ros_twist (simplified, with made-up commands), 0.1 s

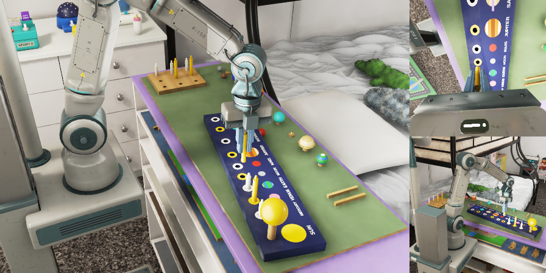R 404 -231 130, -1 0 -100, 98 -20 -1, 11. Base. Camera -49 -999 754, 34 76 -56, 91 -42 -1

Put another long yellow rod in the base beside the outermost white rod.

twist: {linear: {x: 0.004, y: 0.003, z: -0.094}, angular: {x: 0.00, y: 0.00, z: 0.00}}
gripper: {position: 0.000}
cmd_vel: {linear: {x: 0.000, y: 0.000}, angular: {z: 0.00}}
